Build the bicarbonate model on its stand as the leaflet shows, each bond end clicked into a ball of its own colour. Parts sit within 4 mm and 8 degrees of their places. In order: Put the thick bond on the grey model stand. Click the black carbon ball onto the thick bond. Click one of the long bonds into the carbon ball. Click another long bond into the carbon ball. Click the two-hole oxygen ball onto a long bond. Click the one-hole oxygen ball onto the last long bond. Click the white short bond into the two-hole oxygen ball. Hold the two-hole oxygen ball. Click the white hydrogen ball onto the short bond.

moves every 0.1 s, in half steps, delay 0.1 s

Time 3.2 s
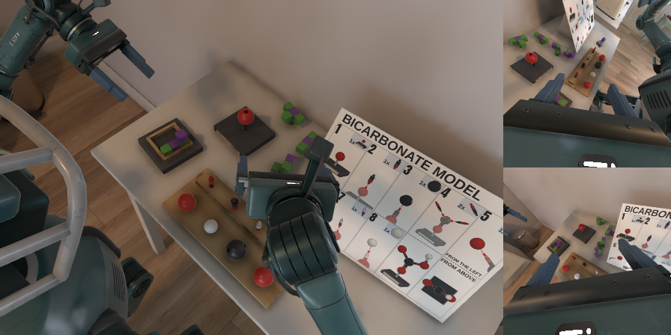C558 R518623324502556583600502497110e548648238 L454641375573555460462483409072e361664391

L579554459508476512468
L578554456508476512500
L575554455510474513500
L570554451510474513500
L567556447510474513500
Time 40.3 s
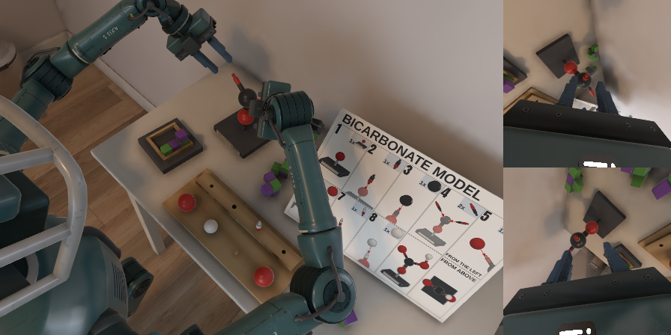C558 R511662382482578560497561421064e536651282 L491656415568573494573433514035e393657396

R465516475487468490500
R466516473487468490500 L500502500
R468516474487468490500
R468516474485468489500
R466514473485468489500
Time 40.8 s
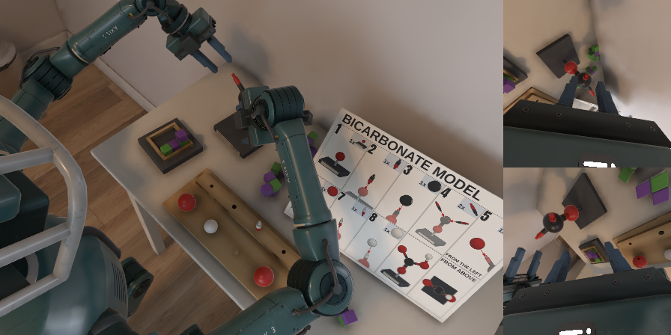C558 R502666375474586543527549417064e534649285 L491656415568573494573433514035e393657396

R466514471484468491500
R468514472486466492500
R468516472484466491500
R468516472484468491500
R468514472484468491500
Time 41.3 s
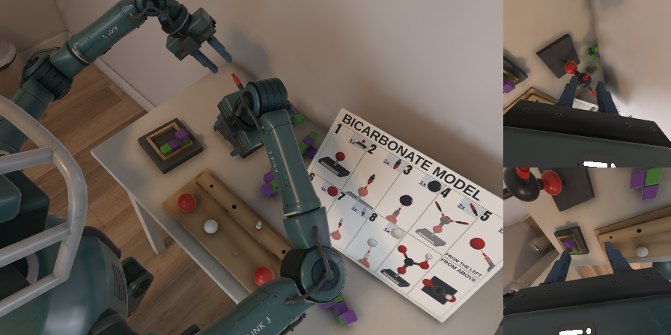C558 R493670367471593521556534424064e530647290 L491657415568573494573433514035e393657396

R470514473484468491500
R470514473483468493500
R468514472483468493500e484482519 Le500500500
R470514473483468493500e485470515
R470512473483468493500e482470517
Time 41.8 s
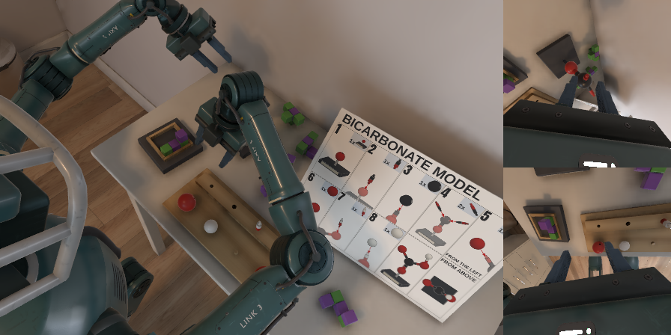C558 R485674359475597499578519440064e526643295 L491657415568573494573433514035e393656396

R470514473483468493500e480472518
R470516473481470492500e478476517
R471514471481470492500e475474520
R471522471483468493500e475476518
R473534472484470496500e479478513
